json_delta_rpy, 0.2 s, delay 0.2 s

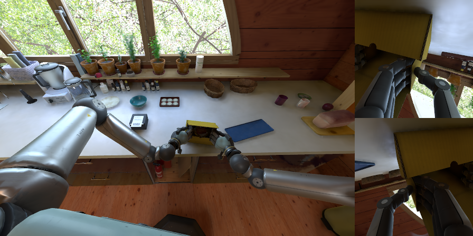R 611 -140 101, 91 31 -28, -27 95 16, 0, tips 0 -9 144, 23 7 147, 0 7 147, -23 6 147. L 612 28 101, 90 -32 -29, 28 95 -16, 0, tips 0 8 144, 23 -8 147, 0 -8 147, -23 -7 146. Base. Head 9 45. Camera 135 12 666, 70 11 -71, 16 -99 0

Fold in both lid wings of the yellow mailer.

{"right": {"position": {"x": 3.0, "y": 0.8, "z": 7.9}, "rotation": {"roll": -0.2, "pitch": 4.7, "yaw": 0.0}}, "left": {"position": {"x": 2.6, "y": -1.5, "z": 7.9}, "rotation": {"roll": 0.5, "pitch": 5.0, "yaw": 0.2}}}
